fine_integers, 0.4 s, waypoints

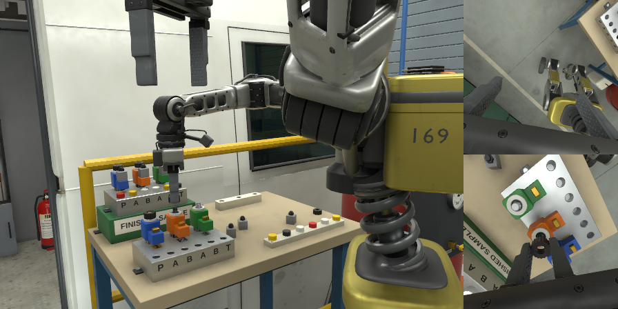R 450 -90 148, 0 0 -100, -55 84 0, 26. L 225 257 412, 0 0 -100, 0 -100 0, 110. Base. Camera 0 643 391, 37 -91 -17, -93 -37 -2
44963,-9047,14778,-8980,30072,17,2647,22537,25729,41212,31406,16,12,11000,0,0,0

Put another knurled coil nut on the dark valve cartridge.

44961,-9061,13172,-9417,29942,21,0,22540,25633,41206,31407,17,14,11000,-43,-11,2
